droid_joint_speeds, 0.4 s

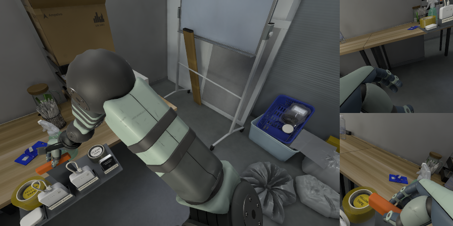R joints 138 -6 -7 102 -27 9 29, 596 -100 976, 8 53 -84, 99 -15 0, 11, tips 12 25 104, 17 50 105, 1 49 105, -11 47 102. L joints 70 120 71 118 15 -27 -79, 268 400 837, 0 -57 -82, -100 2 -1, 35, tips 13 -16 104, 20 -63 105, 5 -63 105, -8 -34 55. Torso joints 701. Base. Head -57 40. Camera 102 -69 1444, 41 -64 -64, -84 -55 0

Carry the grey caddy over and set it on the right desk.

[0.00, -0.01, 0.00, 0.00, 0.01, 0.00, 0.01, 1.00, 0.000, 0.000, 0.000, 0.000, 0.000, 0.000, 0.000, 0.000, 0.000, 0.000, 0.000, 0.000, 0.00, -0.01, 0.00, -0.01, 0.00, -0.01, 0.00, 0.57, 0.000, 0.000, 0.000, 0.000, 0.000, 0.000, 0.000, 0.000, 0.000, 0.000, 0.000, 0.000, 0.000, -0.085, -0.300, 0.012, 0.00, 0.00]
